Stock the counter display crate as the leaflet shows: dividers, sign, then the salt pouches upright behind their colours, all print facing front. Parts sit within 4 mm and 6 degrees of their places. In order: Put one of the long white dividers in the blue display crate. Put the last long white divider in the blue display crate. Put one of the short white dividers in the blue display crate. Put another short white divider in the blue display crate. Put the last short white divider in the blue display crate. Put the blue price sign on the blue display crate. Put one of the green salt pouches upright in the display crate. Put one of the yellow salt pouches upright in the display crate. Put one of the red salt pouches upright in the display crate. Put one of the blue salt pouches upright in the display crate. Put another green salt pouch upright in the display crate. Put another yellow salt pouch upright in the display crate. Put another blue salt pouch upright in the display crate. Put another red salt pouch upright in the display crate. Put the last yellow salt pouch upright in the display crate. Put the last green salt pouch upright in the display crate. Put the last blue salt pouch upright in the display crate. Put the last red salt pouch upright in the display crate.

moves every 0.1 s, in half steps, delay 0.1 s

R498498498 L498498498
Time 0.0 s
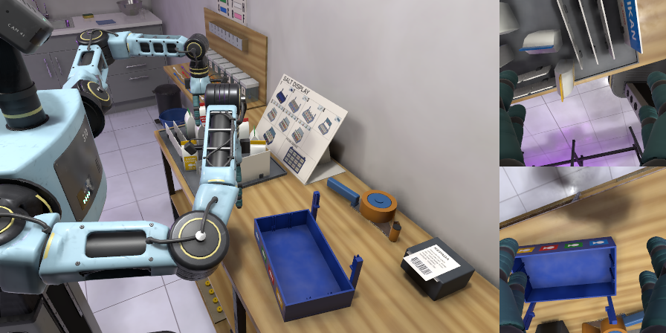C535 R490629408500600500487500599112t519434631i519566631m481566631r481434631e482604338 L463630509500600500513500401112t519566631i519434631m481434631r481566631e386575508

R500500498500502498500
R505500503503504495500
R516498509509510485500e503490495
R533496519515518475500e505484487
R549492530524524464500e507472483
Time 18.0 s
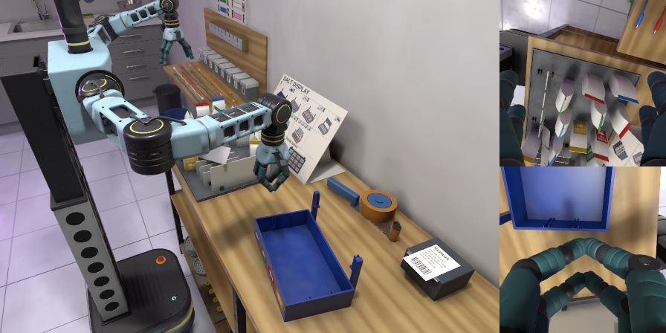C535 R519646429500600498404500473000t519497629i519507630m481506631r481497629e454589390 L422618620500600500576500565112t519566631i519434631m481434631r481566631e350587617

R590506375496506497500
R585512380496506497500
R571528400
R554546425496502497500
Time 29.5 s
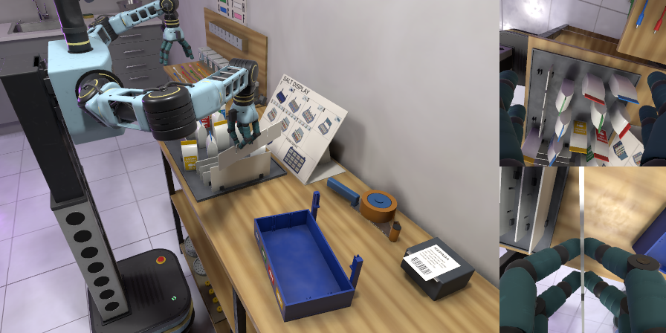C535 R502636465499600503557503418000t519494629i519506631m481506630r481494631e461579397 L422618620500600500576500565112t519566631i519434631m481434631r481566631e350588617

R583510370498630498500
R583510370496630497500
R583510370496630497500
R583512370496630497500
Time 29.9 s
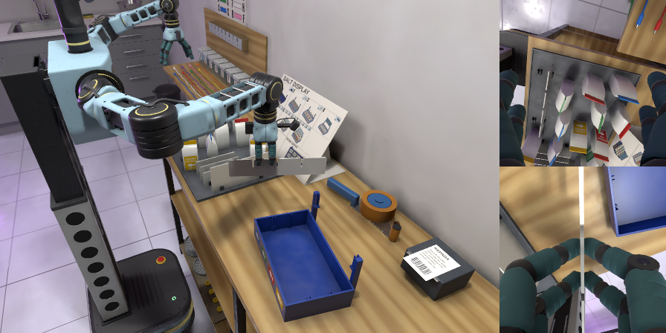C535 R515638445502600503492503400000t519494629i519506631m481506630r481494631e457583393 L422618620500600500576500565112t519566631i519434631m481434631r481566631e350588617

R583512370496630497500
R580514373496626497500
R572526386495614497500
R560544406495594497500
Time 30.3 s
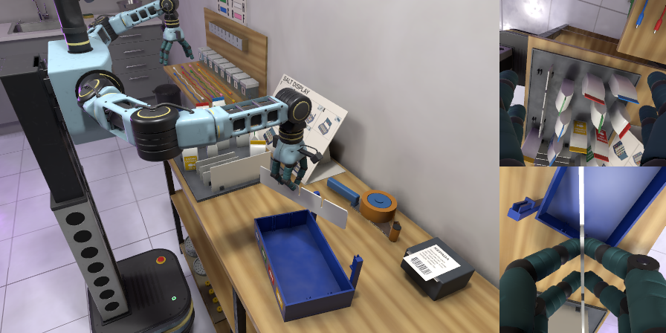C535 R530641423502600500424502435000t519494629i519506631m481506630r481494631e458584393 L422618620500600500576500565112t519566631i519434631m481434631r481566631e350588617

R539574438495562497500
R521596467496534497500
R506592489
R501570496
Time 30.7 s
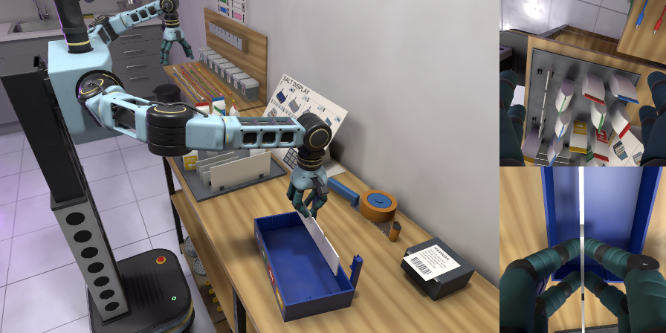C535 R539652410502600497403501474000t519494629i519506631m481506630r481494631e463586398 L422618620500600500576500565112t519566631i519434631m481434631r481566631e350588617

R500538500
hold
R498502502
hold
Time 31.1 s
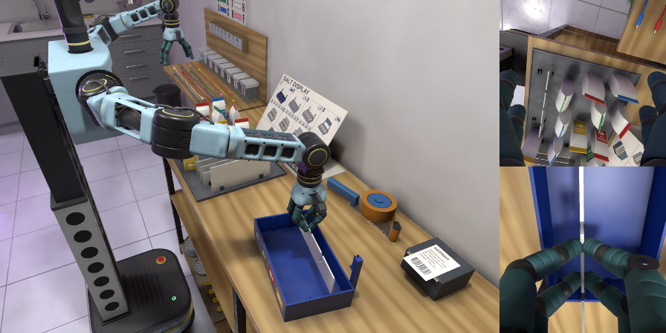C535 R539662410502600496403501476000t519496628i519503629m481503629r481496630e464588400 L422618620500600500576500565112t519566631i519434631m481434631r481566631e350588617

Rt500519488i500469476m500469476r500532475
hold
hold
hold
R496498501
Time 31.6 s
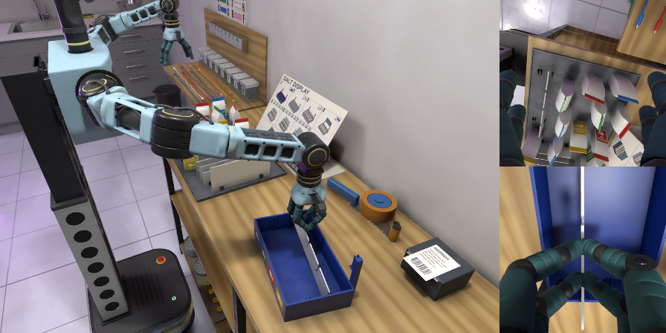C535 R539662410503600496403502476000t519495628i519504630m481504630r481495630e464588400 L422618620500600500576500565112t519566631i519434631m481434631r481566631e350588617

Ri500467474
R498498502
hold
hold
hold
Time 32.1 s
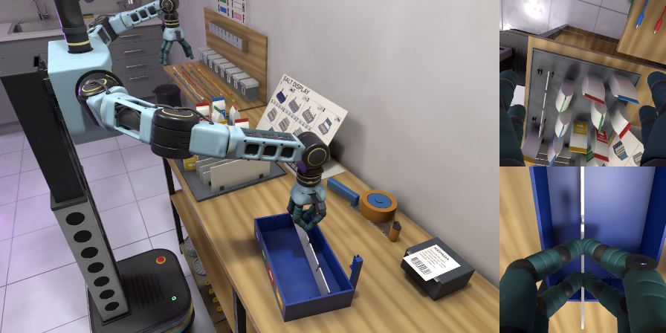C535 R539662410503600496403502476000t519495629i519504630m481504630r481495630e464588400 L422618620500600500576500565112t519566631i519434631m481434631r481566631e350588617

Rt500517490i500470478m500471479r500530478
Rt500506496i500485490m500486491r500515490
Rt500493502i500505499m500505500r500496499
Rt500488503i500513501m500513502r500488501
Rr500489501
Rt500493501m500509501
hold
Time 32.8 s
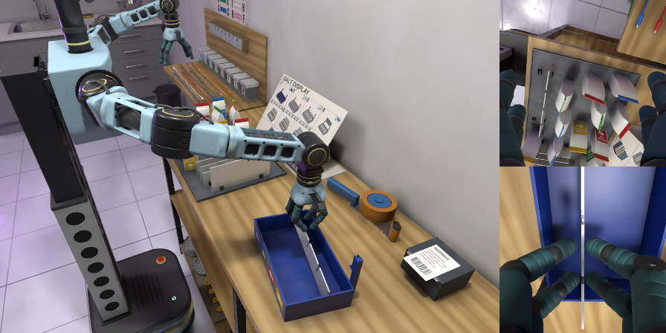C535 R539662410503600496403502476011t519485631i519513631m481513631r481487631e464588400 L422618620500600500576500565112t519566631i519434631m481434631r481566631e350588617

hold
R496500499504500501500
R498502498510500502500
R499506494519500506500
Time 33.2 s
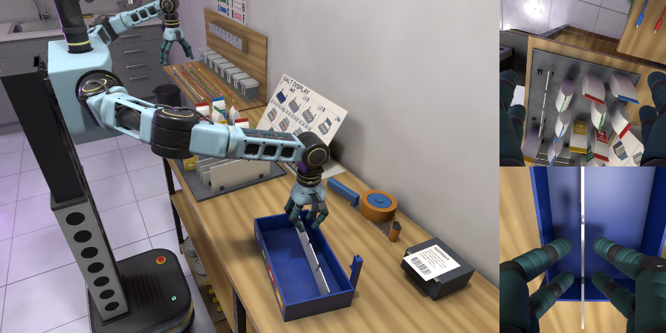C535 R539662410502600497403502476018t519483631i519517631m481517631r481483631e464588400 L422618620500600500576500565112t519566631i519434631m481434631r481566631e350588617

R502510492529500508500
R502512492531500508500
R502510492527502507500
R499506494520500504500
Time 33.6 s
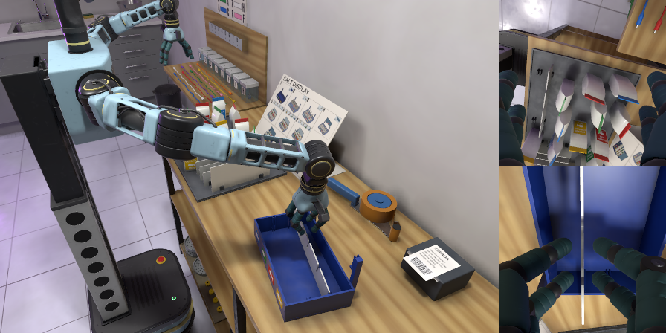C535 R540664409497599514403500476018t519483631i519517631m481517631r481483631e467591403 L422618620500600500576500565112t519566631i519434631m481434631r481566631e350588617

R498500498510500502500
hold
hold
hold
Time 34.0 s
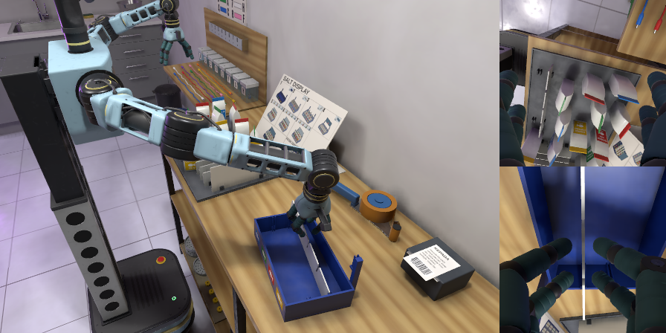C535 R540664409495598520403500477018t519483631i519517631m481517631r481483631e468592405 L422618620500600500576500565112t519566631i519434631m481434631r481566631e350588617

hold
R498514502t500504500i500495500m500496500r500504500
R495528503
R495536505t500504500i500495500m500496500r500504500
R495534505t500504500i500494500m500496500r500505500
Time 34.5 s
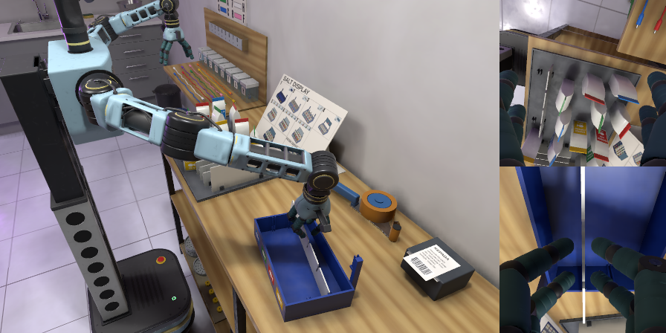C535 R540666409495598519403500476013t519486631i519514631m481515631r481485631e468593405 L422618620500600500576500565112t519566631i519434631m481434631r481566631e350588617

R497522504t500504500i500495500m500496500
Rt500504500i500495500m500496500r500504500
R498500502t500505500i500494500m500496500r500505500
Rt500505500m500496500
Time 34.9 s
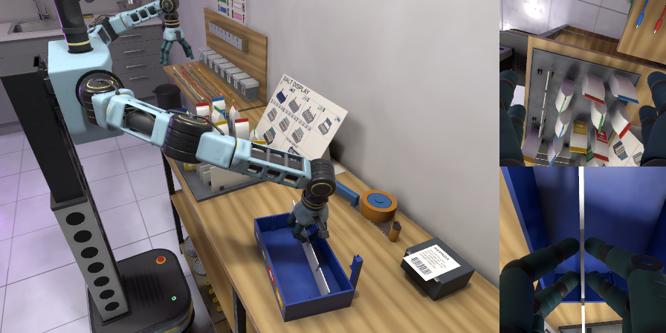C535 R540671410495598519403500477003t519490631i519509631m481510631r481490631e469595406 L422618620500600500576500565112t519566631i519434631m481434631r481566631e350588617

Rt500499500i500499499m500496500r500505500
Rt500501500i500497499m500499500r500501500
Rt500510495i500482491m500486493r500515493
Rt500520489i500470481m500473483r500528482
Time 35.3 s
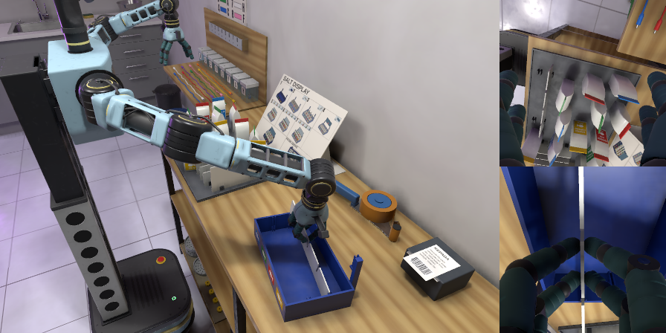C535 R540671410495598519403500477001t519491631i519508632m481508631r481492632e469595406 L422618620500600500576500565112t519566631i519434631m481434631r481566631e350588617

R496494501t500525484i500463472m500466474r500536473
R496488501498500500500m500467475
R498478502490500498500r500534474
R498470502480500496500
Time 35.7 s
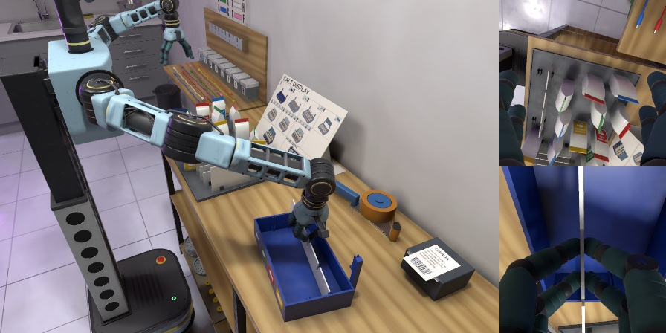C535 R540671410495598519403500477000t519494630i519506631m481506630r481494631e469595405 L422618620500600500576500565112t519566631i519434631m481434631r481566631e350588617

R495464503473500494500
R495462505471500494500
R495468503473500494500
R497474504480500496500
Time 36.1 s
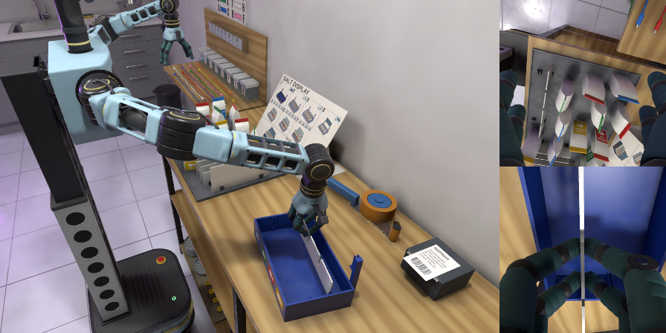C535 R540664410499600503403500477000t519494630i519506631m481506630r481494630e466590401 L422618620500600500576500565112t519566631i519434631m481434631r481566631e350588617

R498486502488500498500
hold
R498498500
hold
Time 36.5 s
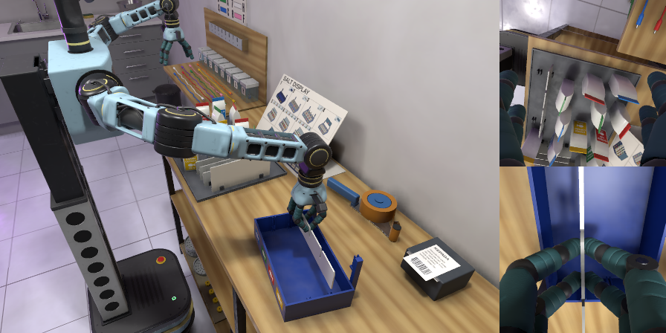C535 R540662410500600496403500477000t519494630i519506631m481506630r481494630e465589401 L422618620500600500576500565112t519566631i519434631m481434631r481566631e350588617

hold
R496512501498500500500
R496522501e508498512
R495524503e510500510
R497512504498500500500
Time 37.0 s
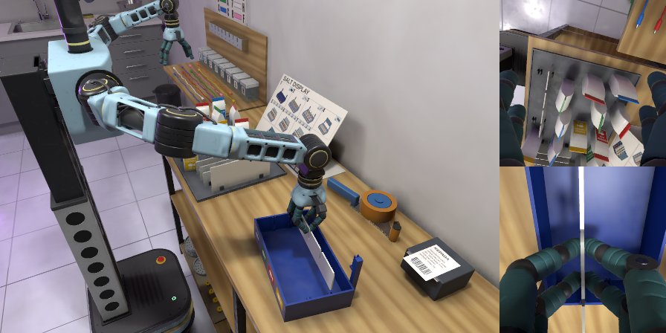C535 R539665410500600495403499477000t519494630i519506631m481506630r481494630e466589402 L422618620500600500576500565112t519566631i519434631m481434631r481566631e350588617

R497504505
R497502504
R496504501502500500500
R498508500506500501500
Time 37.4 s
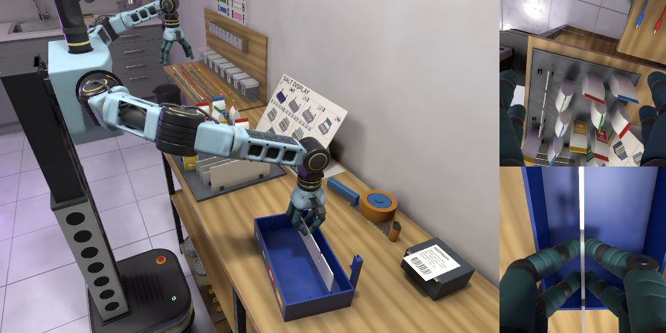C535 R539666411500600495403499477000t519494630i519506631m481506630r481494630e467589402 L422618620500600500576500565112t519566631i519434631m481434631r481566631e350588617

R498512498506500501500
R498514498506500501500
R498508498
hold
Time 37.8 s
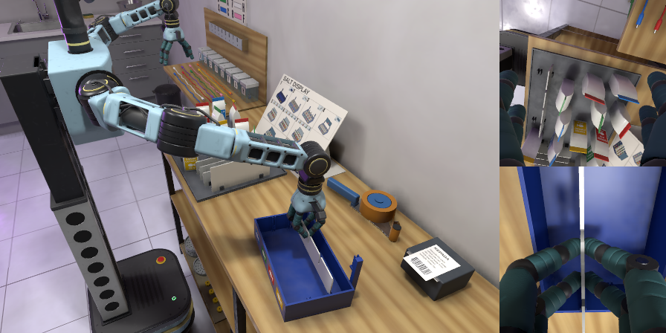C535 R540668410499600498403499477000t519494630i519506631m481506630r481494630e467590403 L422618620500600500576500565112t519566631i519434631m481434631r481566631e350588617

hold
hold
R496506499t500522486
R496518499
R498534500
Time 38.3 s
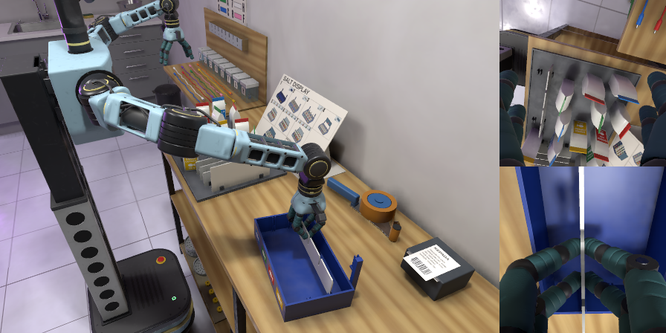C535 R540669410499600498403499477000t519494630i519506631m481506630r481494630e467590403 L422618620500600500576500565112t519566631i519434631m481434631r481566631e350588617

R498544500
R498546500
R498544500
R498532500
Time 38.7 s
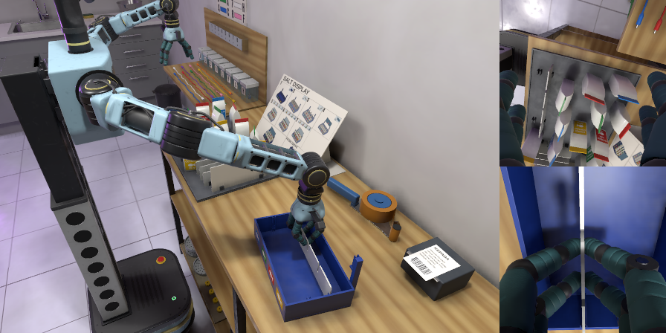C535 R540676410499600498403499477000t519494630i519506631m481506630r481494630e469593405 L422618620500600500576500565112t519566631i519434631m481434631r481566631e350588617

R498518500
R496506499
hold
R498502500502500500500
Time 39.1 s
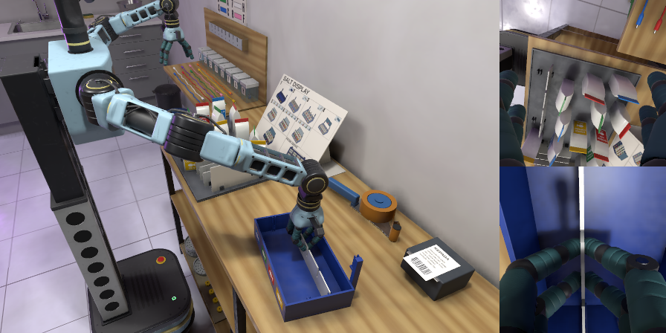C535 R540680410499600498403499477000t519494630i519506631m481506630r481494630e469595407 L422618620500600500576500565112t519566631i519434631m481434631r481566631e350588617

hold
hold
hold
R496500499t500517491i500471481m500474483r500527482
R498498500t500506497i500489495m500490495r500510495
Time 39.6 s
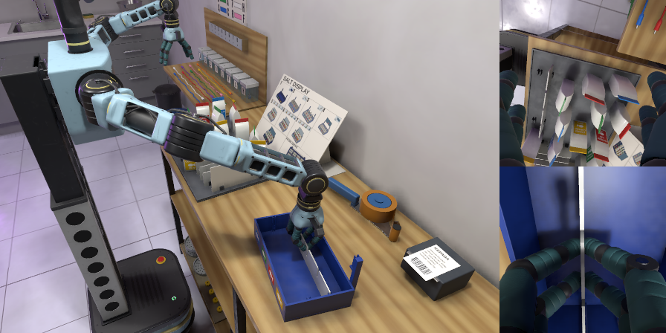C535 R540680410499600499403499477000t519494630i519506631m481506630r481494630e470595407 L422618620500600500576500565112t519566631i519434631m481434631r481566631e350588617

Rt500499500i500501500m500501500r500499500
R498496500t500497500i500503500m500503500r500497500
R496488499t500495500i500505500m500505500r500495500
R496476501t500492500i500509499m500508500r500492500
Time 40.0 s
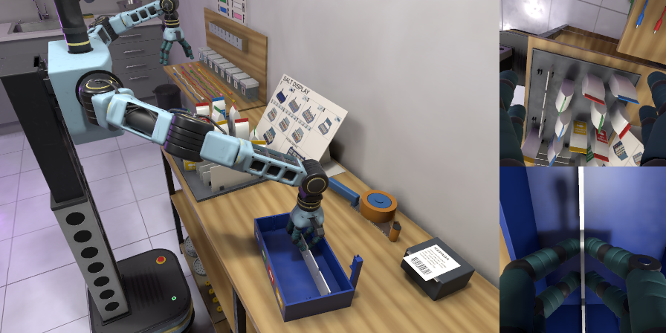C535 R540680410499600499403499477003t519490630i519509631m481509630r481490631e469595407 L422618620500600500576500565112t519566631i519434631m481434631r481566631e350588617

R495448503t500493501
R490426508t500496501i500505500
R475420532500498500500r500498500
R456428556500496500500
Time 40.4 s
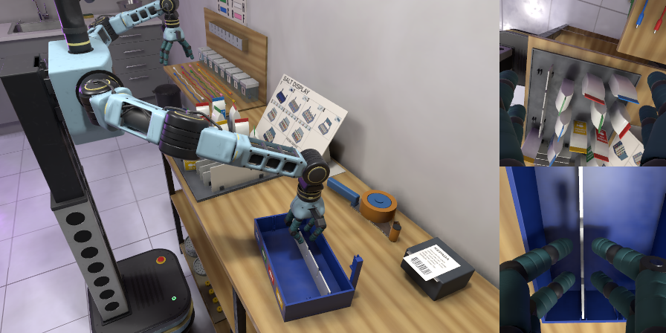C535 R538670412500600499403499476016t519484631i519516631m481516631r481484631e466590402 L422618620500600500576500565112t519566631i519434631m481434631r481566631e350588617

R436450587
R419468608500496502500
R411482621502494502500
R410486625502494502500e488492489
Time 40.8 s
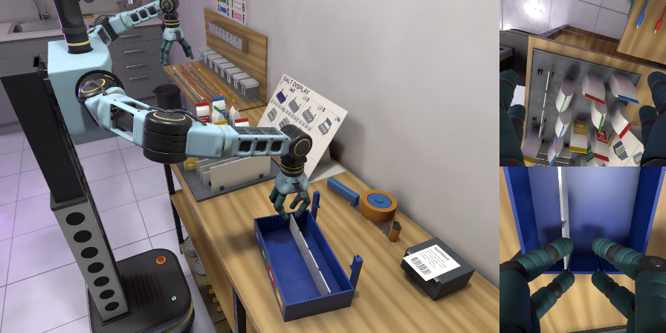C535 R528663426500600498403500474016t519484631i519516631m481516631r481484631e461588396 L422618620500600500576500565112t519566631i519434631m481434631r481566631e350588617

R408488624502494502500e498488500
R408488624502494502500
R405488626
R407488626502496502500
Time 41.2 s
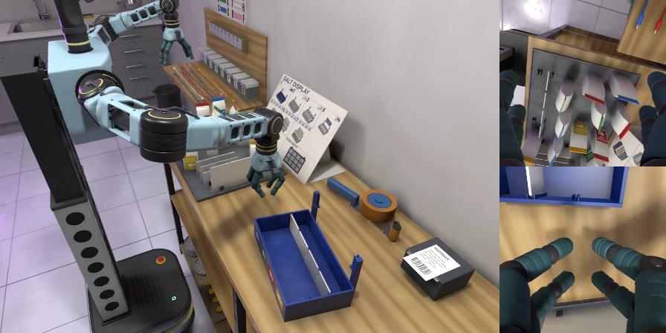C535 R510660450500600498404500471016t519484631i519516631m481516631r481484631e460586396 L422618620500600500576500565112t519566631i519434631m481434631r481566631e350588617

R407488626502494502500
R408490624502494502500e542476553
R408488624504494503500e545474562
R408488624504494501500e548472577
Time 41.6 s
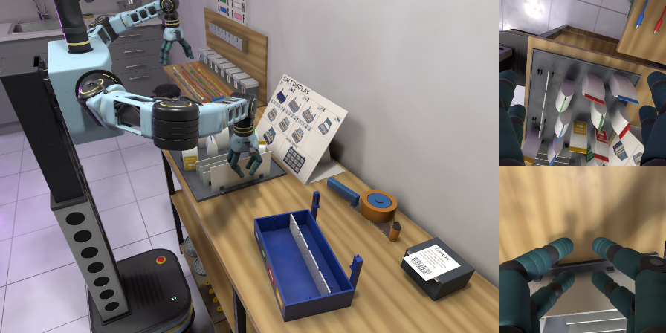C535 R495658472500600498405500468016t519484631i519516631m481516631r481484631e467583404 L422618620500600500576500565112t519566631i519434631m481434631r481566631e350588617

R406488624e549474591
R405488626502494500500
R405488626502494502500
R407490626502494502500
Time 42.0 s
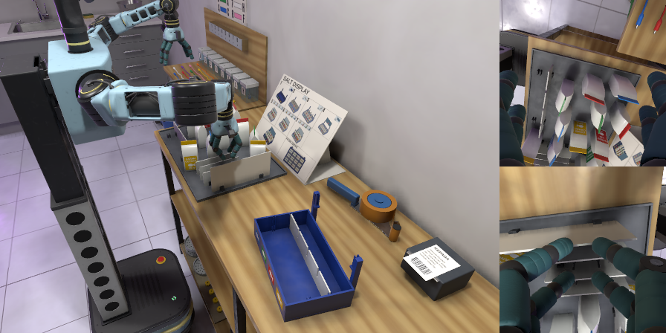C535 R479656493501600499407500464016t519484631i519516631m481516631r481484631e475578421 L422618620500600500576500565112t519566631i519434631m481434631r481566631e350588617

R408490624504494503500
R406490624504494503500e516488636
R406488624
R406488624502494500500
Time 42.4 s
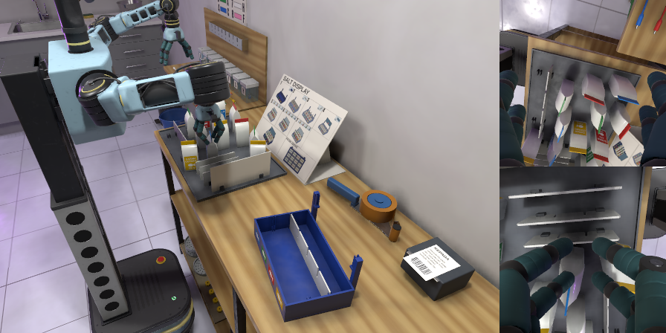C535 R463655515500600499408500461016t519484631i519516631m481516631r481484631e478576444 L422618620500600500576500565112t519566631i519434631m481434631r481566631e350588617

R406488624
R406488624504494501500
R406488624504494503500
R408488622504494503500
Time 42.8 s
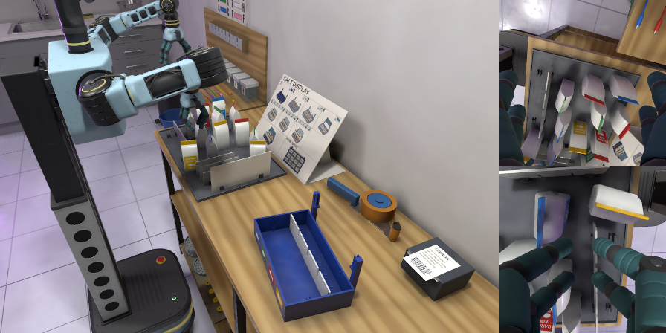C535 R447652537501600499409500458016t519484631i519516631m481516631r481484631e474576469 L422618620500600500576500565112t519566631i519434631m481434631r481566631e350588617

R411494619
R417504610504496501500
R434536585
R454566556504496501500
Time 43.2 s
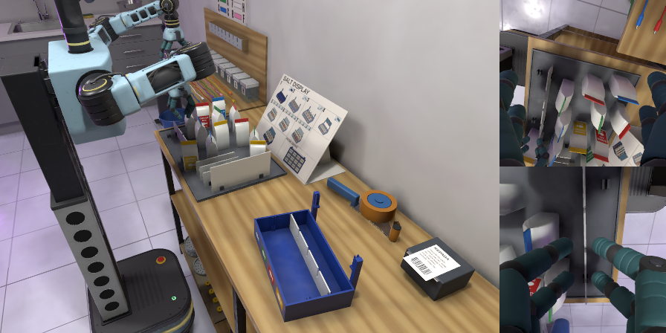C535 R434652554500600499410500456016t519484631i519516631m481516631r481484631e465579484 L422618620500600500576500565112t519566631i519434631m481434631r481566631e350588617

R474598527
R488608510
R496594499
R496568497
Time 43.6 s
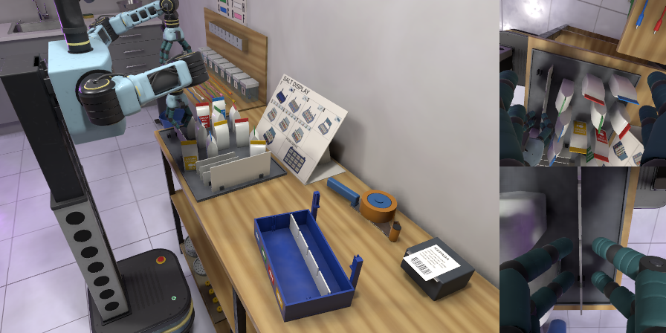C535 R430669560500600499411499455016t519484631i519516631m481516631r481484631e459587493 L422618620500600500576500565112t519566631i519434631m481434631r481566631e350588617

R496538497
hold
hold
hold
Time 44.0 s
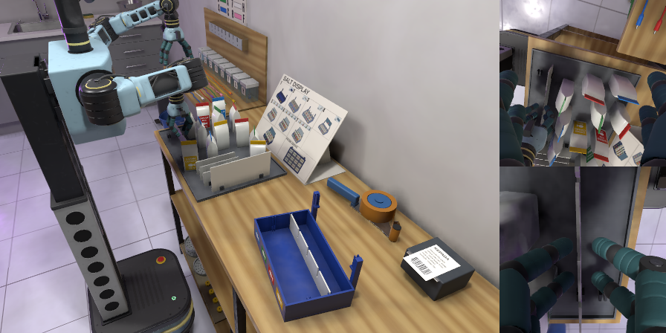C535 R429675560500600500411500455016t519484631i519516631m481516631r481484631e458592494 L422618620500600500576500565112t519566631i519434631m481434631r481566631e350588617

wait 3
R501498496
hold
hold
R499500496
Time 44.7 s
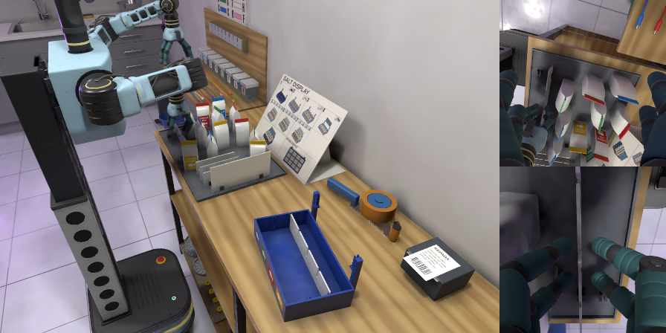C535 R430675560500600500411500455016t519484631i519516631m481516631r481484631e458592494 L422618620500600500576500565112t519566631i519434631m481434631r481566631e350588617

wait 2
R503510496t500505500i500495500m500496500r500505500
R505522497498502498500
R504530499t500505500i500495500
R502528498t500505500i500495500m500496501r500505500
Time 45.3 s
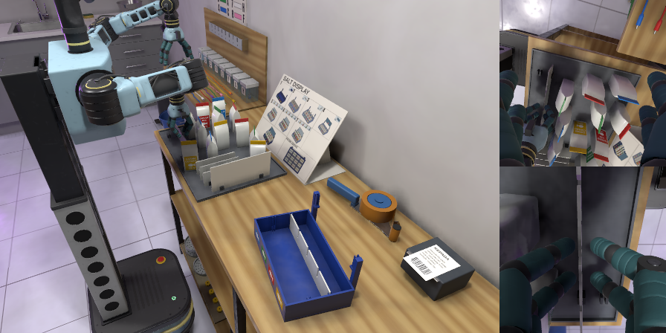C535 R430677559500600500411500455010t519487631i519513631m481514631r481487631e458593494 L422618620500600500576500565112t519566631i519434631m481434631r481566631e350588617

R498520498t500505500i500495500m500496500r500505500
Rt500505500i500495500m500496500r500505500
Rt500505500i500494500m500495500r500505500
Rt500500499i500500499m500495500r500504500
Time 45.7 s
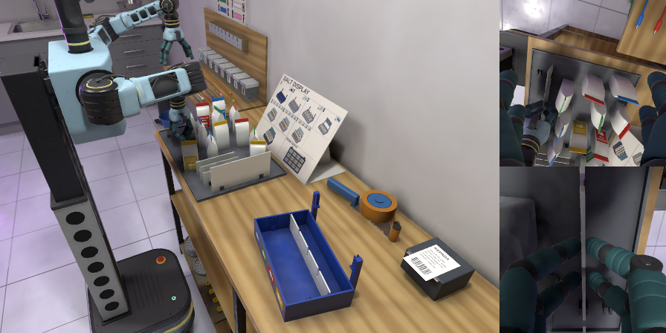C535 R430681560501600499410500456001t519492631i519509632m481510631r481492631e457595495 L422618620500600500576500565112t519566631i519434631m481434631r481566631e350588617

Rt500505497i500492496m500494497r500506497
Rt500515492i500478487m500480489r500520488
Rt500523486i500466477m500469478r500532477
Rt500525485i500464474m500466475r500535474
R500490498i500464473
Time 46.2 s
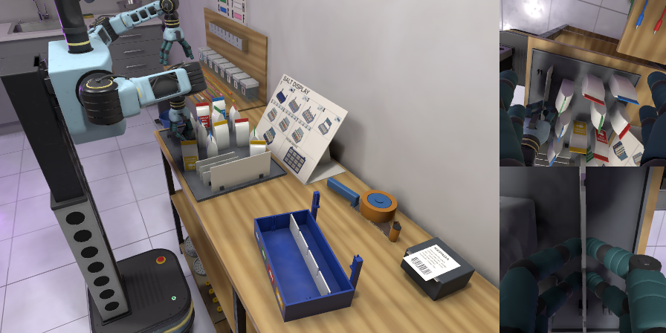C535 R431681560501600499410500456000t519494630i519507631m481507630r481495630e457595495 L422618620500600500576500565112t519566631i519434631m481434631r481566631e350588617

R500476498r500533475
R498442498
R498410498
R498378498
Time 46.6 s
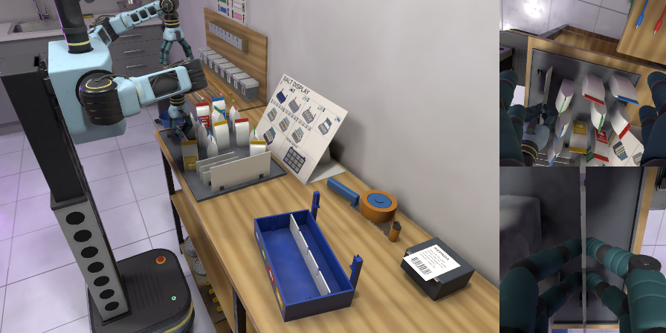C535 R430673560501600500410501456000t519495630i519507631m481507630r481495630e458591494 L422618620500600500576500565112t519566631i519434631m481434631r481566631e350588617

R499360494
R505358485
R514372470
R533410437500502502500
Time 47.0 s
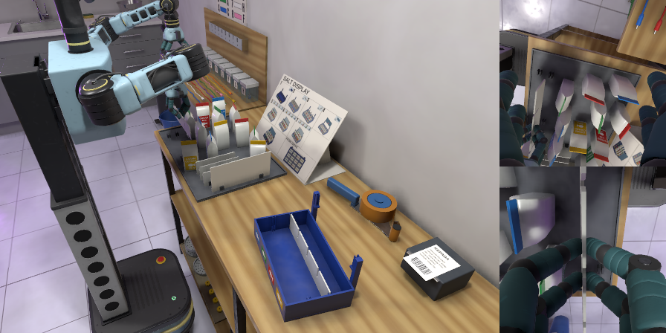C535 R432649558501600500410501456000t519495630i519507631m481507630r481495630e461579489 L422618620500600500576500565112t519566631i519434631m481434631r481566631e350588617

R551448406498504502500e552458413
R569480379
R576496366498506500500
R579502359498506500500
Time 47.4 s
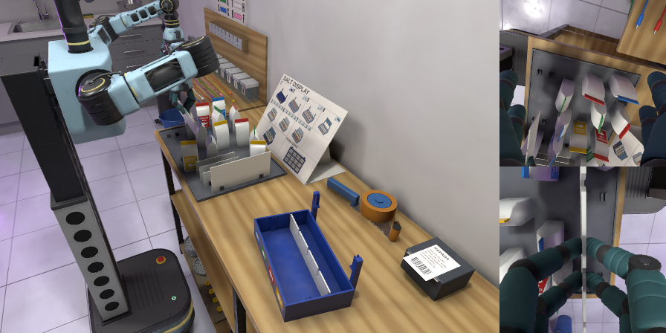C535 R443643540501600501409501458000t519495630i519507631m481507630r481495630e472572471 L422618620500600500576500565112t519566631i519434631m481434631r481566631e350588617

R577504358496506499500
R577504358496506501500
R577506358
R579506359496506501500
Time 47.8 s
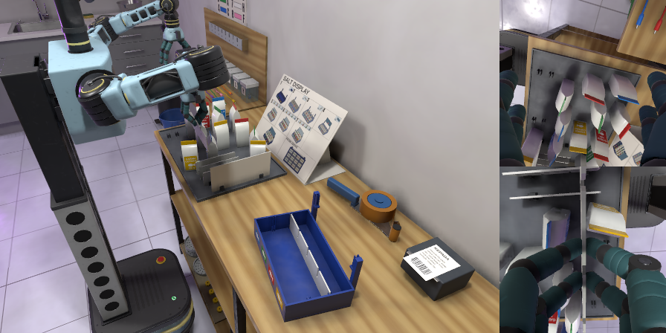C535 R455644520501600500408501461000t519495630i519507631m481507630r481495630e477572451 L422618620500600500576500565112t519566631i519434631m481434631r481566631e350588617

R580506357e481512351
R580506357496506499500
R577506358496506499500
R577506358496506499500
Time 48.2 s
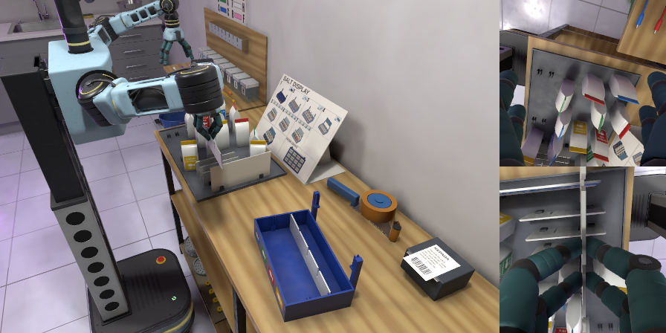C535 R471645493500600500407500464000t519495630i519507631m481507630r481495630e473576417 L422618620500600500576500565112t519566631i519434631m481434631r481566631e350588617

R579506359496506499500
R579506359t500522486m500466474
R579506359496506499500
R579506359
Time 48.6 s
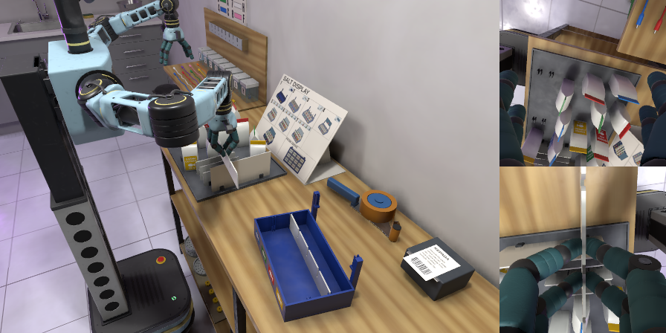C535 R484646472500600499406500467000t519495630i519507631m481507630r481495630e465582401 L422618620500600500576500565112t519566631i519434631m481434631r481566631e350588617

R577506358496506499500
R577506358496506499500
R577506358496506499500
R579506359496506499500
